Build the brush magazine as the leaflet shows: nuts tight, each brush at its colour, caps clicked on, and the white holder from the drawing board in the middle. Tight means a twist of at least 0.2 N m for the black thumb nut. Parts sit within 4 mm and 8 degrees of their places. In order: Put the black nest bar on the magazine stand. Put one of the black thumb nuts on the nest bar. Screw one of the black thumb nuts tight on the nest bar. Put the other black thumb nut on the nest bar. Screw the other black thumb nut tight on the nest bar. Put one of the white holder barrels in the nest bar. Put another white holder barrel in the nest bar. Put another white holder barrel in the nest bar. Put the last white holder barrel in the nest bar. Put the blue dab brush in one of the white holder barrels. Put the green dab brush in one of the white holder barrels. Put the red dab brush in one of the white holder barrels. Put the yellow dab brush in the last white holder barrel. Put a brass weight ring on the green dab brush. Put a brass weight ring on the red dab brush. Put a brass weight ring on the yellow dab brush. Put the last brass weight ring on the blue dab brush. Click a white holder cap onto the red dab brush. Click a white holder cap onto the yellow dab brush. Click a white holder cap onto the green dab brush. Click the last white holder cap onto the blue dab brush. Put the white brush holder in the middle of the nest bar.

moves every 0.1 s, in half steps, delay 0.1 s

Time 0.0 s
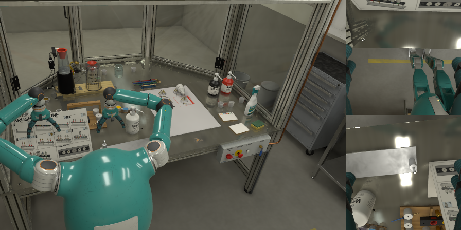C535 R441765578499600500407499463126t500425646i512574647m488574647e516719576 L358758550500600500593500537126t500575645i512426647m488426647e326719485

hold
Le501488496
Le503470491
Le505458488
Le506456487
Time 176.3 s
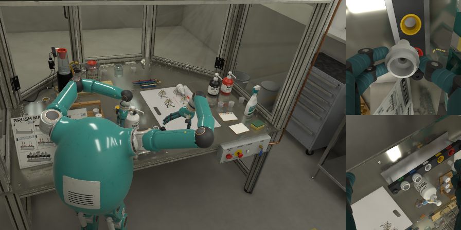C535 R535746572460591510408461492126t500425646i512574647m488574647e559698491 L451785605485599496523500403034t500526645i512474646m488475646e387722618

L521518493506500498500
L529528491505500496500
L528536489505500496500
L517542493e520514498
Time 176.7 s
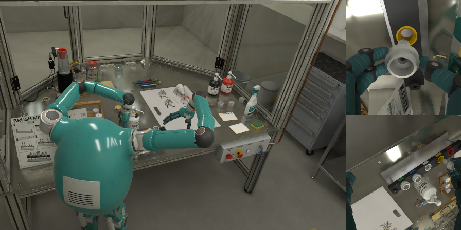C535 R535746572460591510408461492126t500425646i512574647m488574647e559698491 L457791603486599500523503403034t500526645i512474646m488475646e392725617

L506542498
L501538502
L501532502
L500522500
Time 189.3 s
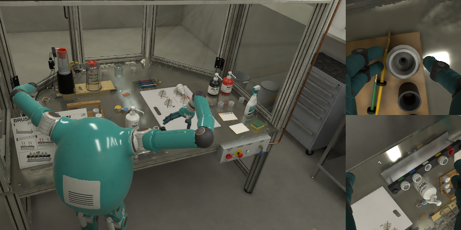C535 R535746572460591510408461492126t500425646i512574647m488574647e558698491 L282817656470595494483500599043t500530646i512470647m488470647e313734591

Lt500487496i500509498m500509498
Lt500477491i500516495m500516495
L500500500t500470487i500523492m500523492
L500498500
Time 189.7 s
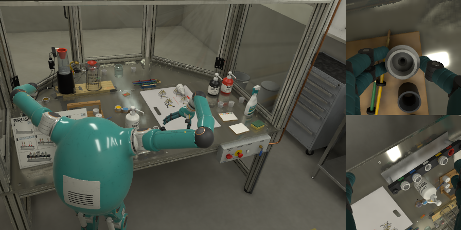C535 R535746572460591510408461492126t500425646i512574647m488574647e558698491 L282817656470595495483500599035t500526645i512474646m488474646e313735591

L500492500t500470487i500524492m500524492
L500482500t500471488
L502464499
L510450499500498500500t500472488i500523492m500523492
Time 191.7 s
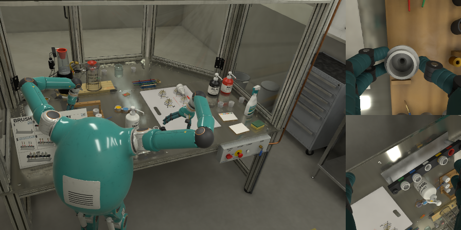C535 R535746572460591510408461492126t500425646i512574647m488574647e559698491 L363796645471595491472501596034t500525644i512474646m488474646e329721603

L607484487500496500500e565494540
L606486485500496500500
L605486481500494500500
L603486474
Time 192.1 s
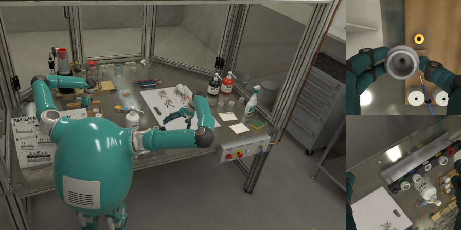C535 R535746572460591510408461492126t500425646i512574647m488574647e559698491 L387792642471595490469501595034t500525644i512474646m488474646e343720612

L597486463499494498500
L592488454500492500500
L589490444500492500500
L589492438500492500500
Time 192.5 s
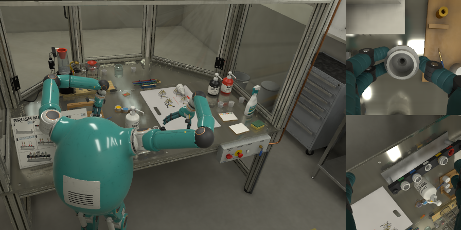C535 R535746572460591510408461492126t500425646i512574647m488574647e559698491 L408789633472595489464500593034t500525644i512474646m488474646e357720616

L589490436500492500500
L589490436500492500500
L587490437499492498500
L585490437499492498500
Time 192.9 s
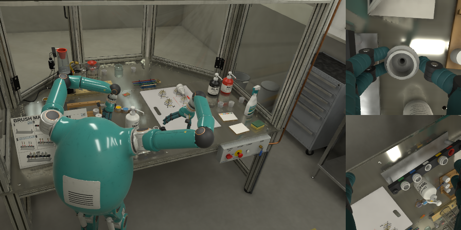C535 R535746572460591510408461492126t500425646i512574647m488574647e559698491 L428787619472595487458500591034t500525644i512474646m488474646e373719618

L579492443500492500500
L568494451498494501500
L547496464498496501500
L527496479
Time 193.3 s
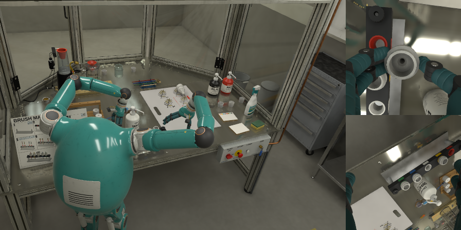C535 R535746572460591510408461492126t500425646i512574647m488574647e559698491 L444786607473595485454500589034t500525644i512474646m488474646e387719617

L512498492499498498500
hold
hold
hold
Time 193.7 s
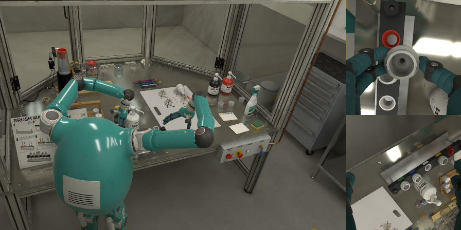C535 R535746572460591510408461492126t500425646i512574647m488574647e559698491 L447785606473595485453501588034t500525644i512474646m488474646e388719617

L494506489501500497500
L491512478501500496500e484496501
L485518467501500491500
L481524460501500489500
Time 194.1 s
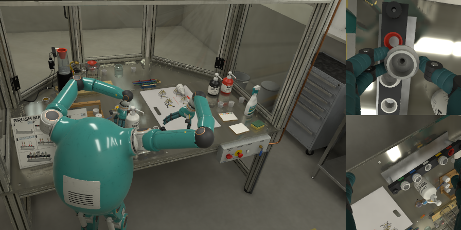C535 R535746572460591510408461492126t500425646i512574647m488574647e559698491 L445787603476596485453501588034t500525644i512474646m488474646e385719617

L483530468499500492500
L490532482501500496500
L498536492
L501538497499500498500
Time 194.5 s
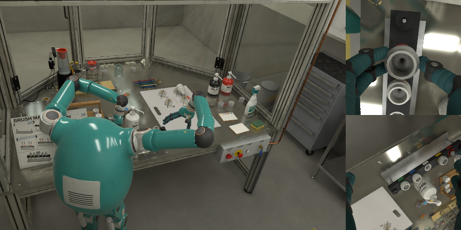C535 R535746572460591510408461492126t500425646i512574647m488574647e559698491 L442794597481597486453503588034t500525644i512474646m488474646e382723618

L500534500
L500526500
L500518500
L500512500
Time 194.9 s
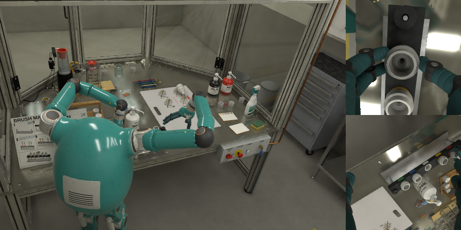C535 R535746572460591510408461492126t500425646i512574647m488574647e559698491 L443801596482597486453504588034t500525644i512475646m488474646e382726619

hold
hold
Lt500486496i500512497m500512497
L500504500t500499500i500500501m500501500
Lt500501500i500499500m500499500
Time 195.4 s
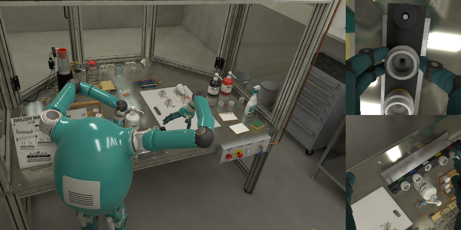C535 R535746572460591510408461492126t500425646i512574647m488574647e559698492 L443801597482597486453504588034t500526645i512475646m488475646e382726619

Lt500502500i500497500m500497500
Lt500503499i500496499m500496500
Lt500504500i500495500m500494501
Lt500505500i500495500m500493501
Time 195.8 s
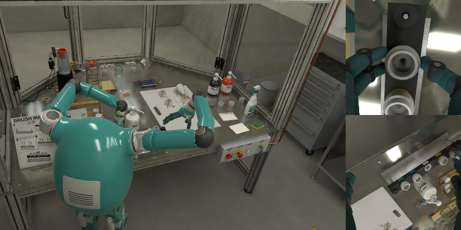C535 R535746572460591510408461492126t500425646i512574647m488574647e559698491 L443802596482597486453504588042t500530644i512470646m488471646e382727619

Lt500504501
Lm500498501
hold
L498498501
hold
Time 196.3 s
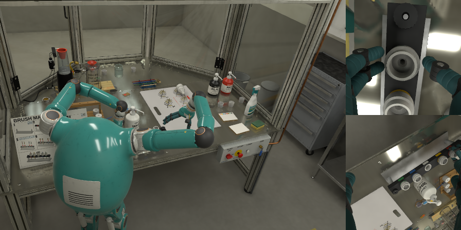C535 R535746572460591510408461492126t500425646i512574647m488574647e559698491 L443801597482597486453504588050t500534645i512467646m488467647e382727619

hold
hold
L503490501
L505480503
L510464505
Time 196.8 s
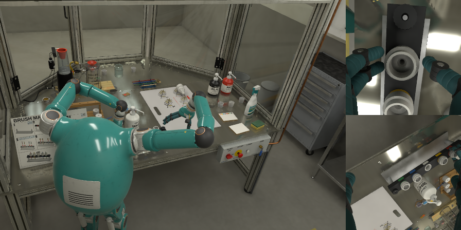C535 R535746572460591510408461492126t500425646i512574647m488574647e559698491 L443800597482597486453504588050t500534645i512467646m488467647e382725619

L513454506
L510460505
L505474503
L503488501
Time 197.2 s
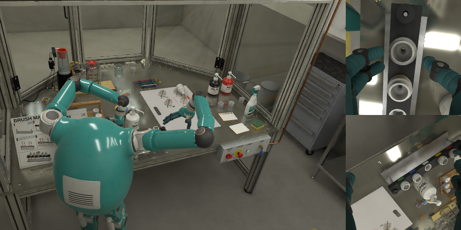C535 R535746572460591510408461492126t500425646i512574647m488574647e559698491 L445792598482597486453504588050t500534645i512467646m488467647e383721618

L503496501
hold
L500500500
Li500500501
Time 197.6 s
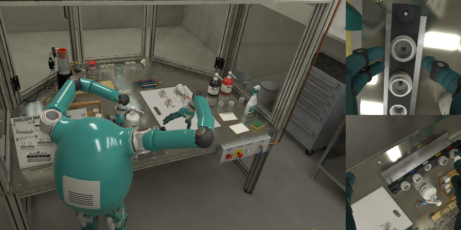C535 R535746572460591510408461492126t500425646i512574647m488574647e559698491 L445790598482597486453504588050t500534645i512467646m488467647e383720618

Lt500506502i500494502m500494501
Lt500516504i500481504m500481503
Lt500532502i500470502m500470502
Lt500532499i500469499m500469499
Lt500526496i500476497m500476497
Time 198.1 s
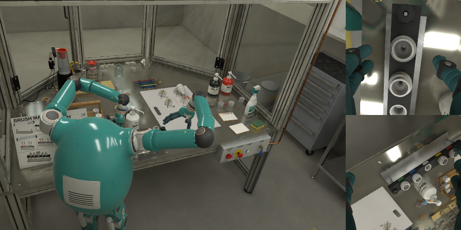C535 R535746572460591510408461492126t500425646i512574647m488574647e559698491 L445791598482597486453504588105t500562649i512440650m488440650e383720618

Li500486497m500486497
Lt500507498
hold
Lt500496500i500502499m500502499
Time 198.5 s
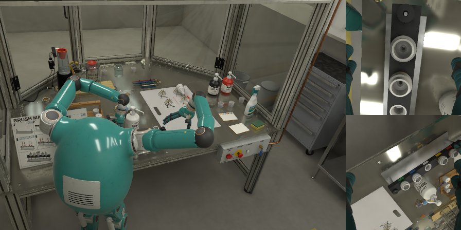C535 R535746572460591510408461492126t500425646i512574647m488574647e559698491 L445791598482597486453504588126t500576645i512427647m488427647e383720618

L497498505503504501500t500487501i500511500m500511500
L492496513503508501500t500487500i500511500m500511500
L485492524507514502500t500489500i500511500m500511500
L477488534509520503500t500493499i500511499m500511499
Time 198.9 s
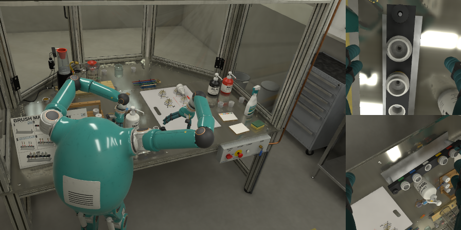C535 R535746572460591510408461492126t500425646i512574647m488574647e559698491 L444790600480597488457502590109t500564646i512437647m488437647e383720618

L470484545512526505500t500495500i500511500m500511500
L465482553514530506500t500495500i500511500m500511500
L463480556516534505500t500494499i500512498m500512498
L463480556515534508500t500493500i500512495m500511495
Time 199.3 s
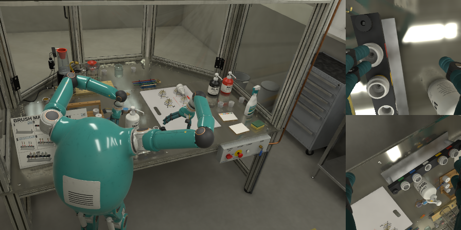C535 R535746572460591510408461492126t500425646i512574647m488574647e559698491 L436786612476597505480490597087t500556646i512452646m488452647e377715617

L465480555514532510500t500492500i500512490m500512490
L465482555514532512500t500491500i500513486m500513486
L465482555515532514500t500491496i500511488m500512488
L463480556513532515500t500491492i500510493m500511493
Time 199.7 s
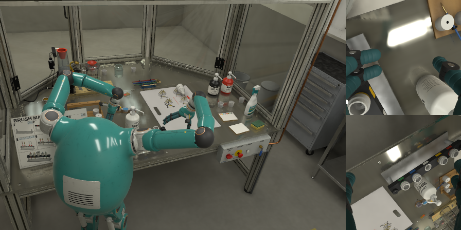C535 R535746572460591510408461492126t500425646i512574647m488574647e559698491 L429782623471594519502481598063t500547646i512467635m488467635e374712617

L464480558513530515500t500491489i500510498m500510498
L464482558513530515500t500488487i500512500m500512500
L465482555512530517500t500489491i500511500m500510500
L465482553510530520500t500491495i500505500m500505500
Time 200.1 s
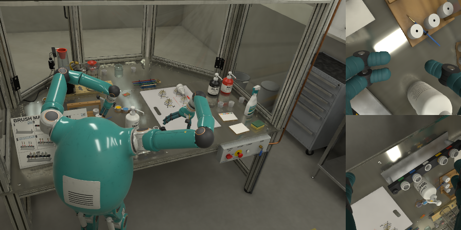C535 R535746572460591510408461492126t500425646i512574647m488574647e559698491 L420777638466587537530473591034t500531631i512481631m488481631e367707615

L463482554510528520500t500494499i500504500m500504500
L463484554510528520500t500495500m500502500
L461492544504528520500t500492500
L460502534497526518500
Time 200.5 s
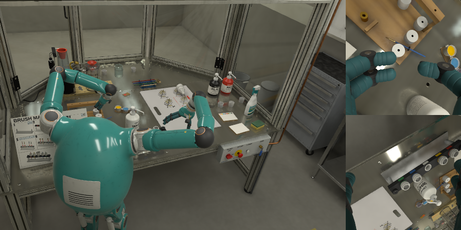C535 R535746572460591510408461492126t500425646i512574647m488574647e559698491 L412774649463579549553474581023t500524630i512484631m488484631e362705614

L457510522490526514500t500494500e459494490
L454518513482528510500t500500499e450496487
L451524505480528509500t500498499i500502499m500503499
L451526503479528507500t500498500i500500499m500500499
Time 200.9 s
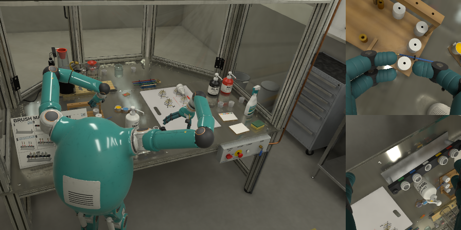C535 R535746572460591510408461492126t500425646i512574647m488574647e559698491 L402777653466581547571488570018t500520629i512485631m488485631e352705611

L451526503477528507500t500497499i500502499m500502499
L453526504477528505500t500498500i500499500m500499500
L453526504478528505500
L451526503480530504500
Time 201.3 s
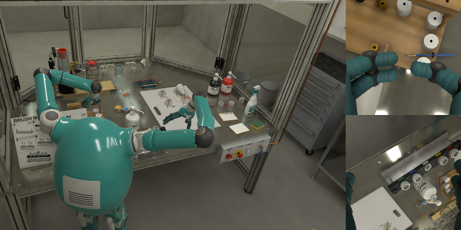C535 R535746572460591510408461492126t500425646i512574647m488574647e559698491 L391783654472587540584503554015t500517629i512485630m488485630e341707607

L451526503480530504500
L453526503480530504500
L453526504480532504500
L451526505480532502500
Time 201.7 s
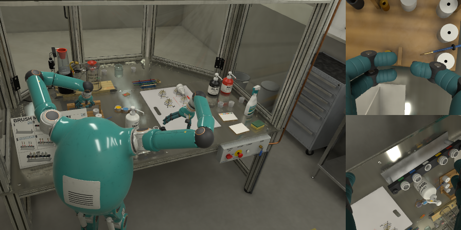C535 R535746572460591510408461492126t500425646i512574647m488574647e559698491 L381789654477592532594512532015t500517629i512485630m488485630e332710603

L451526505482532502500e468504479
L451526505484532501500
L453524504483532499500
L453526503483532499500
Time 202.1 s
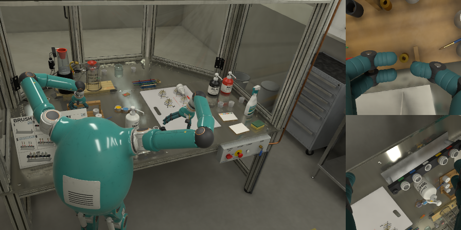C535 R535746572460591510408461492126t500425646i512574647m488574647e559698491 L371794655483595525598515510015t500517629i512485630m488485630e326711599

L451526503483534499500
L451526505485534499500
L453526504485534499500
L453526504485534499500
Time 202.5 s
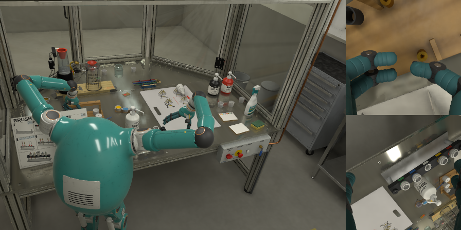C535 R535746572460591510408461492126t500425646i512574647m488574647e558698491 L359801655489598515597514480015t500517629i512485630m488485630e320715595

L457524503488530495500
L463520503490526495500
L473514502493520498500
L484508501496512499500
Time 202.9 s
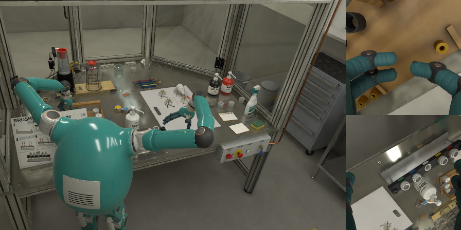C535 R535746572460591510408461492126t500425646i512574647m488574647e559698491 L351805656494599509591509460015t500517629i512485630m488485630e318718593

L492504501
hold
L500500500500500500500
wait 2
B500499493
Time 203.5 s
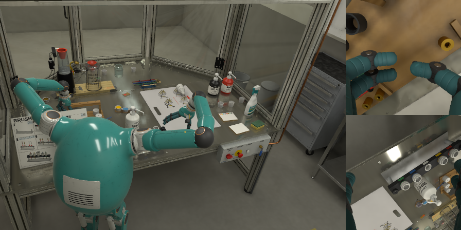C535 R535746572460591510408461492126t500425646i512574647m488574647e559698491 L350806656495600508590508458015t500517629i512485630m488485630e317718593

B499498479
L502500499 B497498464
B496497451
B496496440
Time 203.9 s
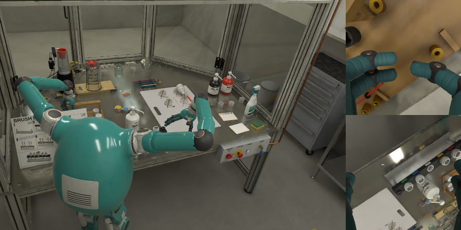C535 R538746566461591512408461497126t500425646i512574647m488574647e557698484 L359806660495600508588508453015t500517629i512485630m488485630e322718599

B495495432
B495495429
B495495431
B495496436
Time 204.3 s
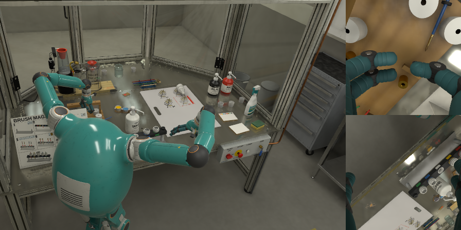C535 R547746538464591521410461518126t500425646i512574647m488574647e545698451 L393806670497600509575508435015t500517629i512485630m488485630e346718621

B496497443
B497497454
B498498468
B499499484
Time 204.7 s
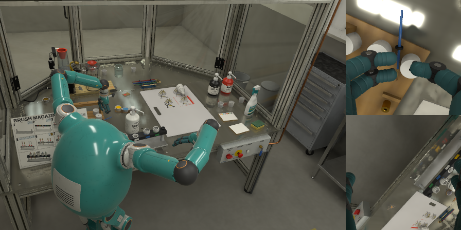C535 R548746518468591527414461532126t500425646i512574647m488574647e534698434 L418806673498600510564508423015t500517629i512485630m488485630e362718631

hold
hold
hold
hold
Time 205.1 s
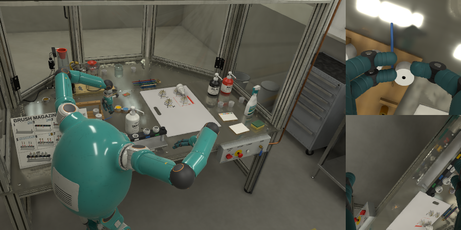C535 R548746516469591527414461533126t500425646i512574647m488574647e534698433 L420806673499600510563508423015t500517629i512485630m488485630e363718632

L500502500
L498512507
L499526517
L499546530
